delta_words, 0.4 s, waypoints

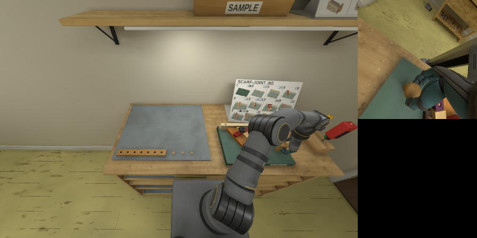R 579 589 325, 14 86 48, -22 50 -84, 33, tips 13 16 104, 20 61 105, 6 61 105. Base. Head 0 49. Camera 1544, 0 75 66, 100 0 0

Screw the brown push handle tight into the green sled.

R left 1 down 1 away 1 cw 22 tipleft 1 close 15t503519496i499493499m500493498
